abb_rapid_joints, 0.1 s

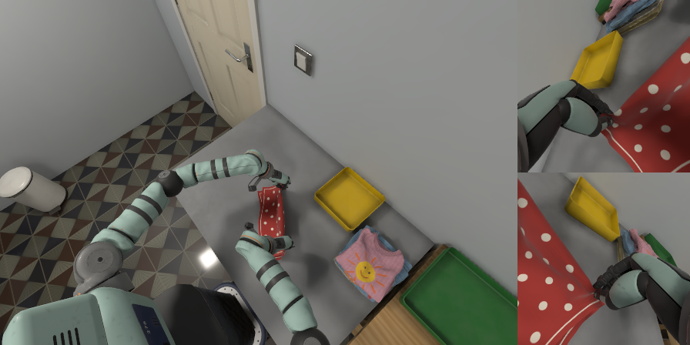R joints 86 20 -82 90 86 -119 156, 499 22 79, 0 0 -100, 90 -44 0, 0, tips 11 37 102, 19 43 104, 4 46 104. L joints 64 46 -50 67 97 -62 1, 643 202 81, 0 0 -100, -75 66 0, 0, tips 11 -38 102, 17 -46 105, 3 -45 104. Torso joints 243. Base. Camera 394 -127 983, 22 43 -88, 78 -61 -11
T_ROB_R: MoveAbsJ [85.8,19.8,-82.5,90.3,85.9,-118.8,156.1], vmax, fine, tool0;
T_ROB_R: g_MoveTo 0.0;
T_ROB_R: Set_thumb [11.2,36.8,102.2];
T_ROB_R: Set_index [18.7,43.2,104.1];
T_ROB_R: Set_middle [3.9,45.6,104.2];
T_ROB_L: MoveAbsJ [64.2,46.3,-50.3,67.2,96.8,-62.1,0.8], vmax, fine, tool0;
T_ROB_L: g_MoveTo 0.0;
T_ROB_L: Set_thumb [11.2,-37.9,102.0];
T_ROB_L: Set_index [16.6,-46.2,104.9];
T_ROB_L: Set_middle [2.7,-45.4,103.7];
Set_torso [242.5];
Set_base [0.0,0.0,0.0];

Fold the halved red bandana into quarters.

T_ROB_R: MoveAbsJ [84.4,19.6,-82.9,87.8,83.8,-117.2,155.6], vmax, fine, tool0;
T_ROB_R: Set_thumb [15.5,57.8,91.1];
T_ROB_R: Set_index [16.5,29.0,96.9];
T_ROB_R: Set_middle [3.9,39.3,100.9];
T_ROB_L: MoveAbsJ [64.7,43.2,-50.4,62.5,96.0,-60.8,-1.9], vmax, fine, tool0;
T_ROB_L: Set_thumb [15.4,-57.0,91.5];
T_ROB_L: Set_index [16.9,-29.2,96.5];
T_ROB_L: Set_middle [3.7,-38.7,100.6];
